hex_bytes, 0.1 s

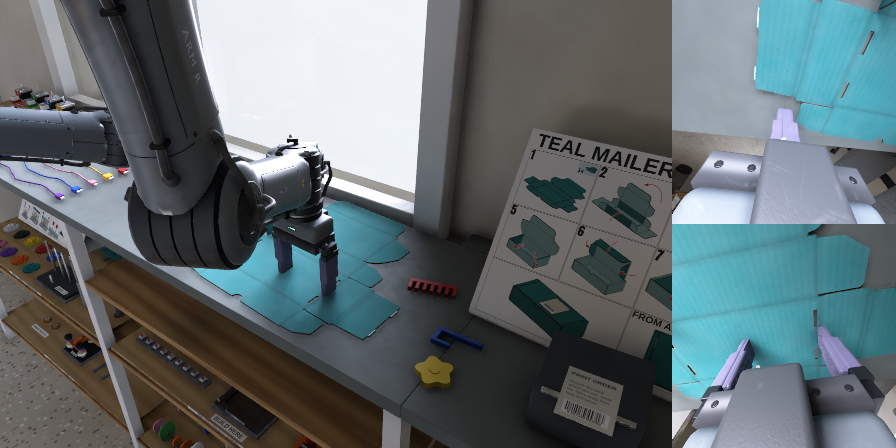R -62 550 740, 1 100 0, 76 0 -65, 92. L -290 533 837, 0 100 1, 75 1 -66, 0. Base. Camera 565, -1 52 86, 100 2 0

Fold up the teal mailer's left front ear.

80080080080080080000080881E84B7F57F880EFFF800800800
